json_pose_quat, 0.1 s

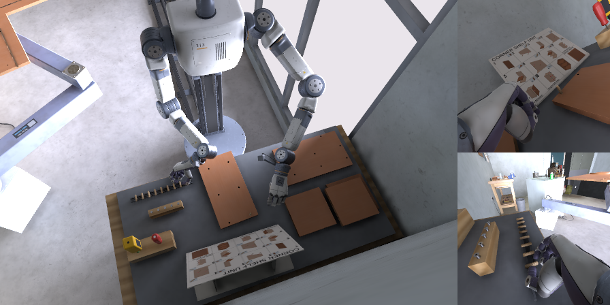R 512 -265 28, 56 -31 -77, -47 -88 0, 8, tips 17 31 107, 18 63 108, 6 44 74, -10 40 66, -22 39 59. L 713 110 66, 45 -31 -83, -77 34 -55, 0, tips 21 -44 81, 18 -47 124, 6 -43 74, -10 -40 66, -22 -39 60. Base. Camera 1043 -163 1412, -41 11 -90, 25 97 0
{"right": {"position": [0.512, -0.265, 0.028], "rotation": [0.085, 0.912, -0.229, 0.330], "gripper": 0.008, "thumb": [0.017, 0.031, 0.107], "index": [0.018, 0.063, 0.108], "middle": [0.006, 0.044, 0.074], "ring": [-0.010, 0.040, 0.066], "little": [-0.022, 0.039, 0.059]}, "left": {"position": [0.713, 0.110, 0.066], "rotation": [0.113, -0.511, 0.810, -0.266], "gripper": 0.000, "thumb": [0.021, -0.044, 0.081], "index": [0.018, -0.047, 0.124], "middle": [0.006, -0.043, 0.074], "ring": [-0.010, -0.040, 0.066], "little": [-0.022, -0.039, 0.060]}, "base": [0.000, 0.000, 0.000]}

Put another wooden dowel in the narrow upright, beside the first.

{"right": {"rotation": [0.085, 0.912, -0.229, 0.331], "gripper": 0.007, "thumb": [0.017, 0.033, 0.107], "index": [0.018, 0.060, 0.108], "little": [-0.021, 0.039, 0.059]}, "left": {"index": [0.018, -0.047, 0.125], "middle": [0.006, -0.044, 0.074], "little": [-0.023, -0.039, 0.060]}}
